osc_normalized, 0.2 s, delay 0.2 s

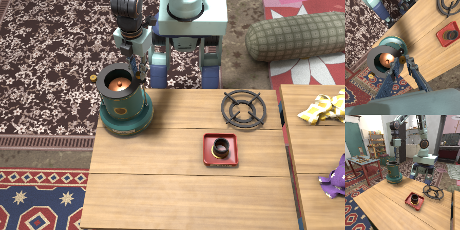R 377 -151 305, 0 -1 -100, 40 92 -1, 22. Base. Camera 1042 11 1134, -51 -4 -86, -4 100 -3

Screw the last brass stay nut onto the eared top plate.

[-0.051, 0.011, -0.008, -0.005, 0.003, 0.126, 0.99, 0.000, 0.000, 0.000]
